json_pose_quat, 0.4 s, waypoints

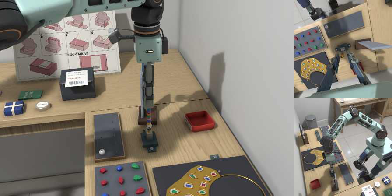R 596 61 153, -1 0 -100, 16 99 0, 30. Base. Camera 404 -637 594, 22 82 -52, 96 -27 -2
{"arm": {"position": [0.596, 0.061, 0.153], "rotation": [0.004, -0.082, -0.997, 0.001], "gripper": 0.030}, "base": [0.000, 0.000, 0.000]}

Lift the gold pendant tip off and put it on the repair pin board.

{"arm": {"position": [0.595, 0.061, 0.153], "rotation": [0.001, -0.479, -0.878, 0.003]}}
